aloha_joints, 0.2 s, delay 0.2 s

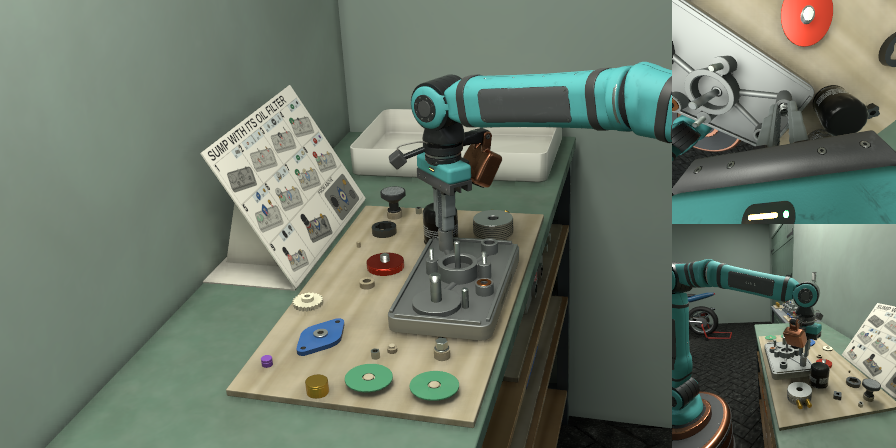R joints 33 5 94 2 80 107, 607 -349 97, 2 2 -100, 63 -77 -1, 12. Camera 385 1150 788, 25 -88 -41, -97 -23 -10
[0.579, 0.087, 1.649, 0.030, 1.399, 1.872, 0.11]

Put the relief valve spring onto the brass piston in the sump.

[0.579, 0.087, 1.652, 0.030, 1.395, 1.872, 0.00]
